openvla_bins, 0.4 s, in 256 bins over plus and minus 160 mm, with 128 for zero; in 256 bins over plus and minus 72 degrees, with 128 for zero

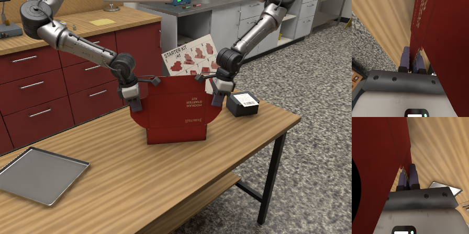R -148 -37 1101, 20 81 55, 13 53 -84, 3. L 158 -59 1130, -21 84 50, -12 -53 84, 9. Base. Camera 740, 0 -85 -53

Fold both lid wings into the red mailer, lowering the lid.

128 127 129 128 132 131 0 128 127 130 128 123 125 1 128 128 128
